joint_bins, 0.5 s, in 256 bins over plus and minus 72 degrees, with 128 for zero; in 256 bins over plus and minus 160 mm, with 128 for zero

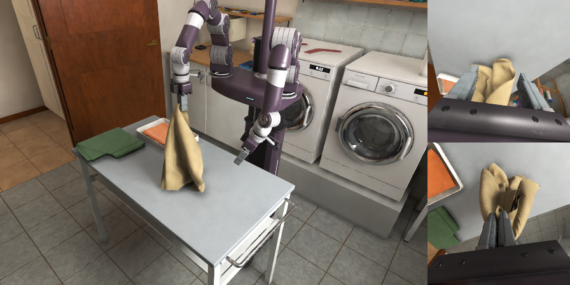R joints -16 16 28 87 0 49 29, 453 -77 1182, 0 0 -100, 23 97 0, 8. L joints 21 33 29 105 59 29 -152, 401 217 1034, 10 -41 -91, 97 26 -1, 72. Torso joints 893. Base. Camera 1230 770 1727, -64 -55 -54, -66 75 2

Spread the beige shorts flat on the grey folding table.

141 142 130 119 128 120 139 19 128 128 128 128 128 128 128 194 128 128 128 128
